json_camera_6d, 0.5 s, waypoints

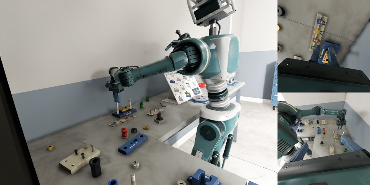R 264 -325 1175, -58 63 -51, -76 -21 61, 110. L -152 60 1108, 7 97 25, -75 -11 66, 26. Base. Camera 461, -8 -97 -24
{"right": {"position": [0.264, -0.325, 1.175], "rotation": [-0.279, -0.746, -0.605, -0.765, -0.208, 0.610], "gripper": 0.110}, "left": {"position": [-0.152, 0.060, 1.108], "rotation": [-0.661, 0.234, -0.713, -0.747, -0.112, 0.656], "gripper": 0.026}, "base": [0.000, 0.000, 0.000]}

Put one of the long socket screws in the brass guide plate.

{"right": {"position": [0.264, -0.325, 1.175], "rotation": [-0.280, -0.745, -0.605, -0.765, -0.209, 0.610], "gripper": 0.110}, "left": {"position": [-0.197, 0.129, 0.923], "rotation": [-0.563, 0.243, -0.790, -0.823, -0.074, 0.563], "gripper": 0.026}, "base": [0.000, 0.000, 0.000]}
